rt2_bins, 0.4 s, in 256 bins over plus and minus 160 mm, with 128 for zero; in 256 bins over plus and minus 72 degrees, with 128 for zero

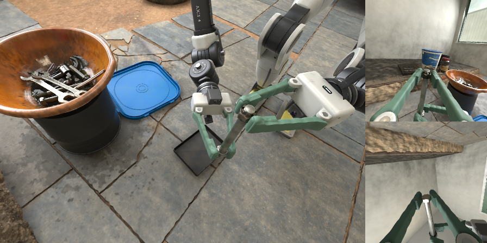R 588 -51 379, 72 69 4, -69 72 -2, 21. L 581 -45 520, 83 -55 3, -55 -84 -2, 23. Camera 792 -37 747, -47 -29 -83, -62 78 8

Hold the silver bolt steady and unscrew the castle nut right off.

0 128 128 128 128 128 128 255 128 128 128 128 128 128 255
